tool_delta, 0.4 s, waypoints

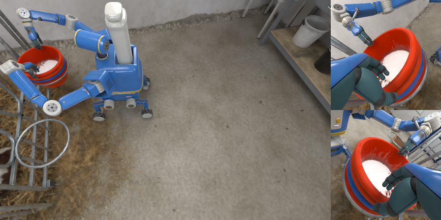R -956 999 1078, 1 100 1, 21 0 -98, 45, tips 15 17 124, 20 76 125, 5 77 125. L -888 1000 782, 1 100 2, 23 1 -97, 46, tips 15 -18 124, 21 -80 126, 4 -77 125. Base. Camera 1640, 4 89 46, 100 -5 0

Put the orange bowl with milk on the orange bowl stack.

R523509432500500502528t500485500i501514500m500514500 L518508432500499502526t500516500i500489500m500487500 B500500500
